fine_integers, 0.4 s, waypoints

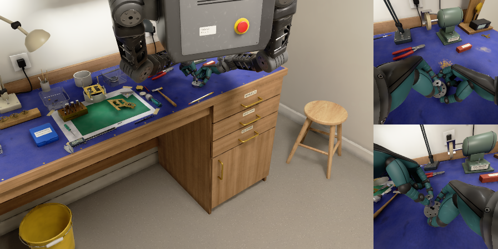R 535 -125 17, -18 69 -70, 97 24 0, 30, tips 15 15 124, 15 78 125, 6 44 68, -10 40 60. L 534 -113 58, -5 -49 -87, -94 -28 21, 5, tips 16 -33 124, 17 -62 125, 6 -45 62, -10 -43 55. Base. Camera -977 360 857, 79 -22 -57, -28 -96 -3
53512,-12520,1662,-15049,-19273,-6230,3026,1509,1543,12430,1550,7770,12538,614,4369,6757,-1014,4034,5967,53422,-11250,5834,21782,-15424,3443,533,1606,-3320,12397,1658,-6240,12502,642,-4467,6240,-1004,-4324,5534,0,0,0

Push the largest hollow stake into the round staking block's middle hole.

53512,-12519,1680,-15046,-19279,-6239,1589,1555,2477,12334,1553,6839,12447,615,4370,6359,-1014,4132,5725,53497,-11336,5482,21782,-15424,3443,0,1863,-6026,11294,2062,-3569,11308,640,-4469,6232,-1002,-4328,5527,-7,-8,1
